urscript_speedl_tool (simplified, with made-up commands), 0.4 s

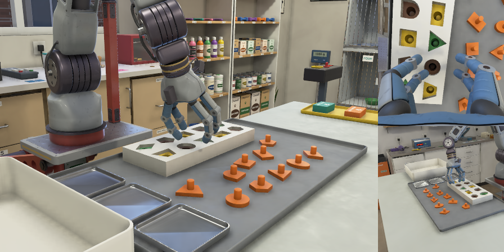R 17 238 810, 27 93 26, 83 -8 -55, 65, tips 18 -44 146, 18 37 147, -18 35 147, -18 -35 146. Base. Camera 318, 0 27 96, 100 -1 0

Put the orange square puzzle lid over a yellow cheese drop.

speedl(in_tool([0.012, 0.066, 0.007, 0.05, -0.22, 0.02]), a=5)
rq_move(185)
set_thumb([0.000, 0.030, 0.000])
set_index([0.000, -0.025, 0.000])
set_middle([0.000, -0.024, 0.000])
set_ring([0.000, 0.024, 0.000])
set_base([0.000, 0.000, 0.000])
